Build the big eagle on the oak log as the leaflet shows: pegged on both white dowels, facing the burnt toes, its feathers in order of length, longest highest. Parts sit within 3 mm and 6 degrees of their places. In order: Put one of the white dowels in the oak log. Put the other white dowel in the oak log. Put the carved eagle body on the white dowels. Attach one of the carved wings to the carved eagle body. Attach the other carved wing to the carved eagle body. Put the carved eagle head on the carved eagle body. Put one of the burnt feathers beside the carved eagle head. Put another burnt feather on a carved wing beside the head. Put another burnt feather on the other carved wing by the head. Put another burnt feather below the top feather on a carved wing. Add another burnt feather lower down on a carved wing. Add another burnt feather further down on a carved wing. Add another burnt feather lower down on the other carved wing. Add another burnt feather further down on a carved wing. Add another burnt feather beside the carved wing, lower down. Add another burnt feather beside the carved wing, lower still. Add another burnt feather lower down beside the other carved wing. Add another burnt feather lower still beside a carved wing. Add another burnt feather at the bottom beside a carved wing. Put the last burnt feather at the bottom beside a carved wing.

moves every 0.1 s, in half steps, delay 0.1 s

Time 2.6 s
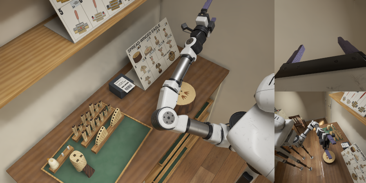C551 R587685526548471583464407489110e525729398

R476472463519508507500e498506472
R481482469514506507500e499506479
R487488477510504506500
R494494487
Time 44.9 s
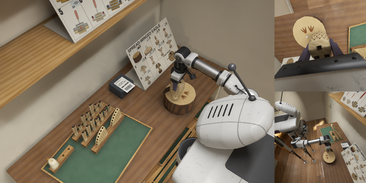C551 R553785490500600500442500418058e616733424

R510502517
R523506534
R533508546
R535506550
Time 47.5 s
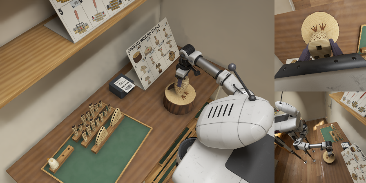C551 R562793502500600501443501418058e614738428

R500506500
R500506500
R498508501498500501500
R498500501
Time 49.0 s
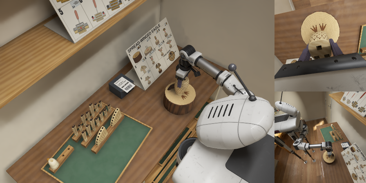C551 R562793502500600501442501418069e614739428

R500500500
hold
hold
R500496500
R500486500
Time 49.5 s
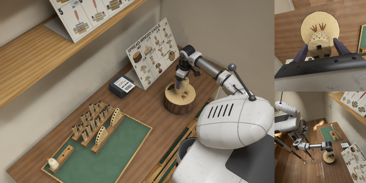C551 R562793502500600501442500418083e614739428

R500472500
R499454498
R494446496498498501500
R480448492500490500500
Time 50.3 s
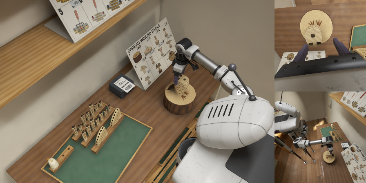C551 R551780498501600501458501409083e609732431

R369526454501436497500
R363534450501434497500
R365536449501434497500
R368538450499432498500
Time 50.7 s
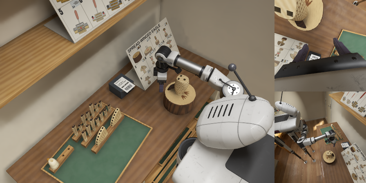C551 R524785489502600503503503400083e597735440

R366538451499434498500
R366540451501434497500
R368540450501434497500
R370538451499436498500
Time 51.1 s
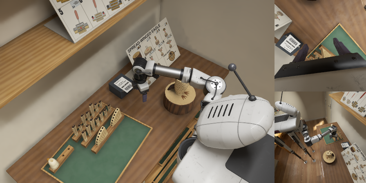C551 R496793478503600504549502413083e578739450

R379536456499440498500
R398534462499450498500
R419532470501462497500
R446532479500474500500
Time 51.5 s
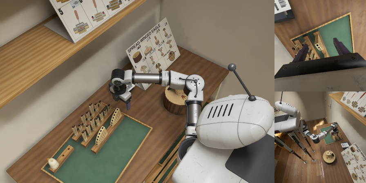C551 R472801469503600505579500439083e559743455

R468532489500484500500
R488526497
R496516500
R500508500
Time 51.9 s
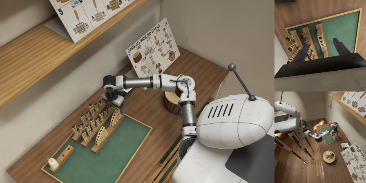C551 R466807467503600505585500448083e555746456

hold
hold
R504518500501500502460
R506534499501500502460
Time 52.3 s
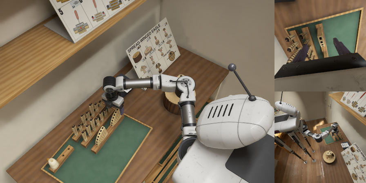C551 R466808467503600505585500448083e555747456

R506544499500500500460
R503542501
R503534501
R500524500501500502470
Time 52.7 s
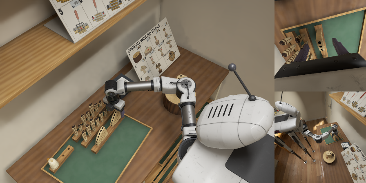C551 R467817467503600505585500448056e556751457

hold
R500504500
hold
hold
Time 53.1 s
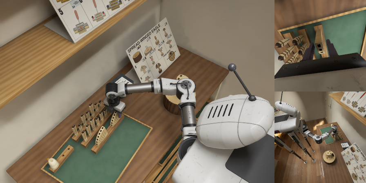C551 R467819467502600506585501448040e556752457

hold
hold
R500500500500500500460
hold
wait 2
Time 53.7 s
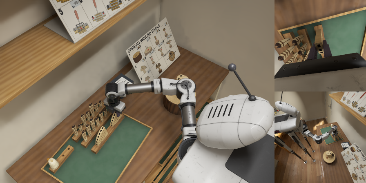C551 R468819467502600506585501448017e556752457

R500494500
R499484498
R499468498
R501452497500502500500
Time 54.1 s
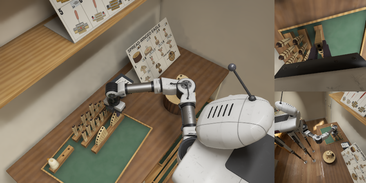C551 R467817467502600506585501448016e556750456

R512442503500514500500
R533440513501534502500
R557438526500556504500
R578436538500574504500
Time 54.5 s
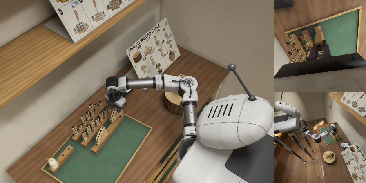C551 R474803469502600506571503430016e563743455

R591436543500586504500
R595434546500592504500
R597434545501594506500
R597432545501596506500
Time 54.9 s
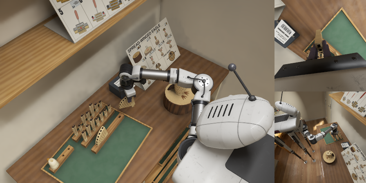C551 R490791478501600505523504403016e579735449

R598434547500596504500
R596432547498596505500
R596434547498596505500e548484471
R598436547499596503500e543496475
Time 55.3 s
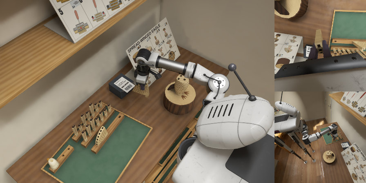C551 R511777487499600504455503411016e591728441

R596438547499594503500e535504481
R596438547497594504500e527498483
R595442550497596504500e518496487
R593444551496596502500e509494491
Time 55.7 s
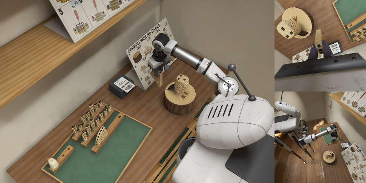C551 R531764498498600503408500460016e597728437

R591450552496594500500e502494495
R588454551497590499500e496494500
R580466546497580499500e491498504
R567478539497566499500e489498505
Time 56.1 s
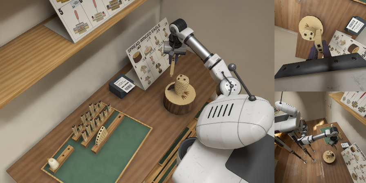C551 R550754508499600501403498526016e597727437

R550494530499550498500
R534508519498534496500
R519518511499520498500
R507520506
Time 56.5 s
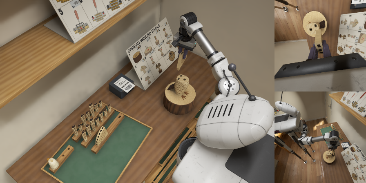C551 R560753514500600499417500556016e596727438

R501514502e506498495
hold
R500500500
hold
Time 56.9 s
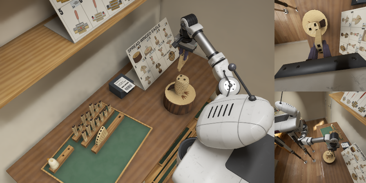C551 R560755514500600500418500557016e597727437

hold
R507518497
R516534492501500497500
R519538493
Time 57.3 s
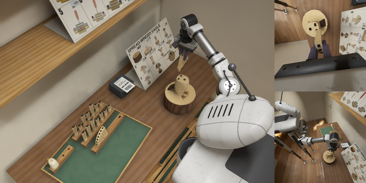C551 R561758514500600500418500557016e599729436

R513528494
R505516497
R502506499
hold
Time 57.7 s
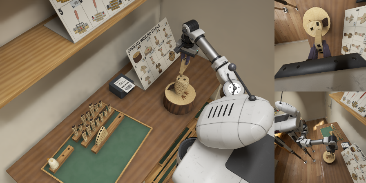C551 R563763513501600500418500557016e602730435

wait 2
R500502500
R500504500
R500506500
R500506500
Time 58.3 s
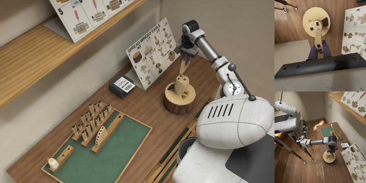C551 R563764513501600500418500557016e602731435

R500506500
R500506500
R500506500
R500506500
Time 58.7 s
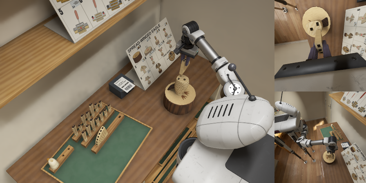C551 R563765513500600500418500557016e603731435

R500508500
R502510499
R503510501
R501510502
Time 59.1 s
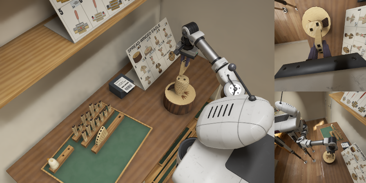C551 R564767513500600500418500557016e603732435

R498510501
R500510500
R500510500
R500510500
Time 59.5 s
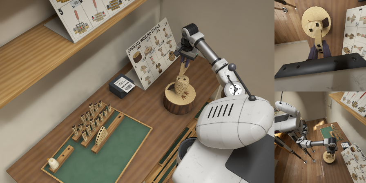C551 R563769513500600500418500557016e604733435

R500510500
R501508502
R501506502
R500506500
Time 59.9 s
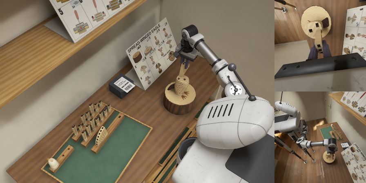C551 R563770513500600500418500557016e604734435

R500500500
hold
hold
hold
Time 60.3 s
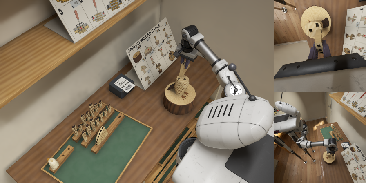C551 R563770513500600500418500557016e604734435

hold
hold
R500500500500500500524
hold
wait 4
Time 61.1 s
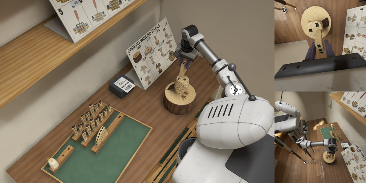C551 R563770513500600500418500557040e604734435

R500496500
R500486500
R500472500
R500456500
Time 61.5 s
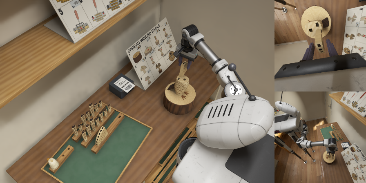C551 R564769513500600500418500557040e603732435

R494448496500496500500
R482456486500488500500
R467474472502474499500
R445494455502454499500
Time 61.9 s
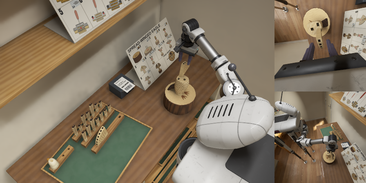C551 R561759511500600500415500552040e602728435

R424510443500438500500
R405524430500424500500
R393534425502414499500
R388540423502408499500
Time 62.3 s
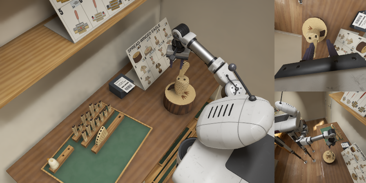C551 R544762498501600502400501507040e603731435

R387542425499406498500
R386544428499406498500
R384548429499408498500e455506530
R383548427501408497500e446498530
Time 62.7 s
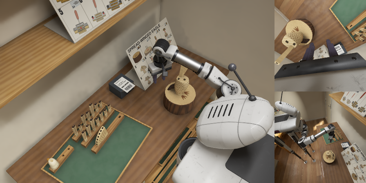C551 R520771483501600503418502443040e596735441

R385548426500408496500
R386548428498408496500
R387550430498410496500
R387550430499410498500
